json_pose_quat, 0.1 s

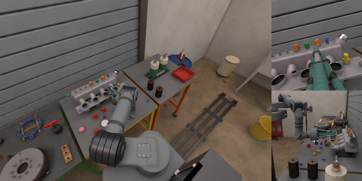R 652 -109 998, 100 0 8, -3 -87 50, 16. Base. Camera 2 121 1715, 52 -40 -76, -61 -79 0
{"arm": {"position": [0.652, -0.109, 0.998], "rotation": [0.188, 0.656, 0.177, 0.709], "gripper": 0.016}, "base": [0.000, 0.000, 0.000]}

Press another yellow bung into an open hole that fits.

{"arm": {"position": [0.652, -0.108, 0.999], "gripper": 0.000}}
